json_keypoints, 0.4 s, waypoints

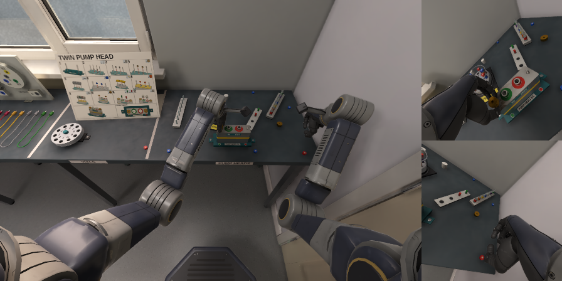R 549 -363 128, -1 1 -100, 97 -24 -1, 5, tips 17 32 107, 18 62 108, 6 43 74, -9 40 66, -21 39 59. L 602 -39 101, -2 0 -100, -98 20 2, 24, tips 16 -26 125, 24 -65 126, 6 -66 125, -9 -40 59, -21 -40 54. Base. Head 0 52. Camera 109 -1 636, 61 0 -79, 0 -100 0
{"right": {"points": [550.7, -363.9, 248.2, 536.7, -360.2, 128.4, 561.3, -366.3, 128.0], "thumb": [17.3, 32.1, 106.6], "index": [18.3, 61.8, 107.8], "middle": [6.2, 43.2, 74.1], "ring": [-9.4, 40.1, 65.5], "little": [-21.2, 38.9, 59.5]}, "left": {"points": [604.0, -39.5, 220.9, 579.9, -35.1, 101.3, 623.5, -43.7, 100.5], "thumb": [15.6, -26.5, 124.6], "index": [24.2, -65.4, 125.8], "middle": [6.5, -66.3, 125.2], "ring": [-9.5, -40.0, 59.5], "little": [-21.4, -39.5, 53.8]}, "base": [0.0, 0.0, 0.000], "head": [0.001, 0.907]}

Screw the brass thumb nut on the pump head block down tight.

{"right": {"points": [551.1, -363.9, 248.1, 537.5, -360.2, 128.3, 561.5, -366.1, 127.9], "thumb": [17.4, 32.6, 105.7], "index": [18.2, 61.8, 107.9], "middle": [6.1, 43.2, 74.3], "little": [-21.0, 38.9, 59.6]}, "left": {"points": [603.4, -39.9, 221.8, 585.5, -53.7, 101.8, 620.3, -25.3, 101.8], "thumb": [15.8, -26.6, 124.5], "index": [24.1, -66.6, 125.8], "middle": [6.5, -66.4, 125.2], "ring": [-9.5, -40.0, 62.5], "little": [-21.4, -39.5, 55.8]}, "base": [0.1, 0.1, 0.000]}
